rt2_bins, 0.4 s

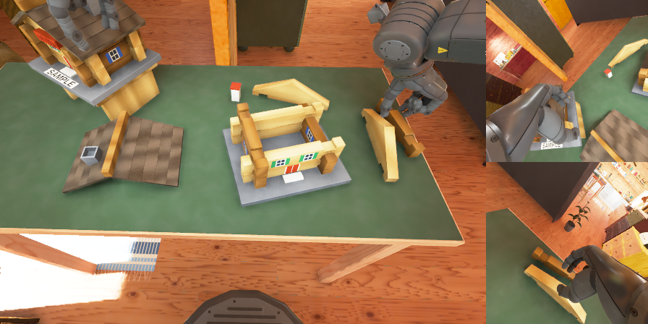R 556 -326 82, 2 0 -100, 19 -98 0, 32, tips 15 23 125, 24 70 125, 7 70 126, -10 41 65, -22 39 60. L 559 258 250, 0 0 -100, -96 29 0, 54, tips 15 -12 125, 24 -81 126, 7 -81 126, -10 -41 66, -21 -39 60. Base. Camera 161 2 460, 55 1 -83, 2 -100 0

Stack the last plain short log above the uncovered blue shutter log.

0 136 102 108 128 132 127 171 128 128 128 128 128 128 128 128 128 128 128 128 128 128 128 128 128 128 128 128 128 113 128 128 128 128 128 128 128 128 128 128 128 128 128 128 128 128 128 128
